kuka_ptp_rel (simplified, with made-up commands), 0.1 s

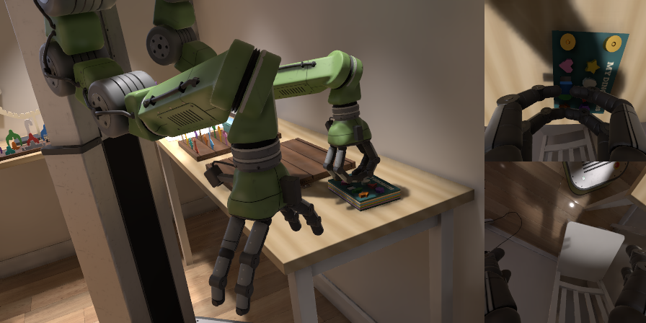R joints 27 -31 87 49 131 133 31, 415 -368 120, 0 0 -100, 29 96 0, 126, tips 19 -94 133, 18 94 134, -18 95 134, -18 -94 134. L joints -10 -25 67 54 41 -112 -95, 466 110 32, 6 -8 -99, 79 62 -1, 11, tips 18 14 131, 18 -13 131, -18 -5 131, -18 6 131. Torso joints 732. Base. Camera 593 -839 454, -36 87 -34, 93 33 -16

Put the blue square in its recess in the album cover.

L: GRIP(0.0)
